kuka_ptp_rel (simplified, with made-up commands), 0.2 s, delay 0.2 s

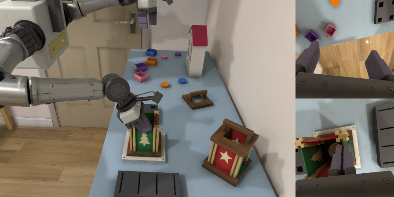R joints 107 78 -115 102 -102 54 28, 544 -495 127, 52 0 -86, 1 -100 0, 2. L joints 102 16 -76 85 100 -100 -128, 529 -1 323, 6 -13 -99, -36 -93 10, 94. Torso joints 503. Base. Camera 571 -1062 617, -3 83 -55, 100 5 1

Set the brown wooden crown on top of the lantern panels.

R: GRIP(26.9)
